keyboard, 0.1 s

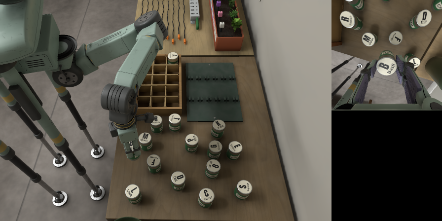R -137 766 405, 0 100 -1, 31 -1 -95, 46. Base. Camera 930, -3 82 58, 100 3 0

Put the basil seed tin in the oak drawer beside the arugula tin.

> d8 w27 e5 x4
